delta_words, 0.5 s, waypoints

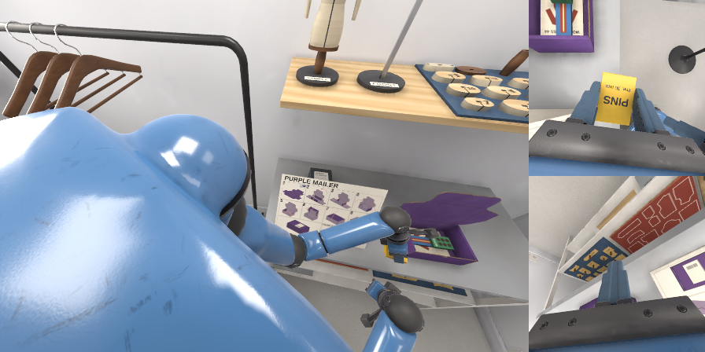R 403 747 71, 29 91 29, -71 0 70, 0. L 487 674 182, 48 86 -17, -35 0 -94, 49. Base. Head 54 52. Camera 1683, 0 78 62, 100 0 0

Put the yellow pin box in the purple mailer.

R right 0 open 1 L right 1 tipaway 0 close 4 B546444536
